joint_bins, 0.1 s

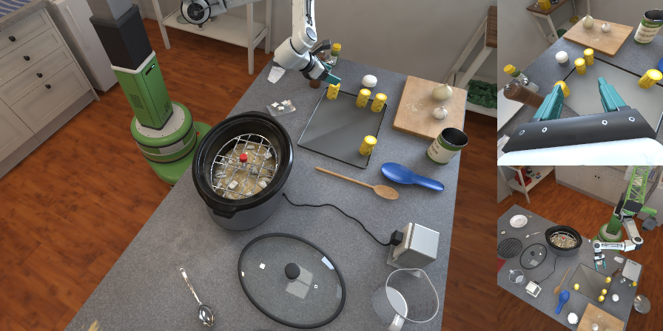R joints -26 103 96 102 -49 -101 71, 902 -78 206, 67 48 -57, 58 -81 0, 66. Torso joints 459. Base. Camera 916 -1010 886, -21 53 -82, 94 33 -3

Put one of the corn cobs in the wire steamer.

122 123 134 131 134 129 122 179 128 128 128 128
